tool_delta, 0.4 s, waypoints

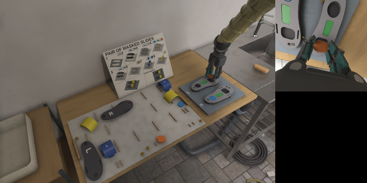R 420 774 877, -1 100 -1, -48 0 88, 43. Base. Camera 853, -5 71 70, 100 7 0

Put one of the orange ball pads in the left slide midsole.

R500500510500500500496 B500500500
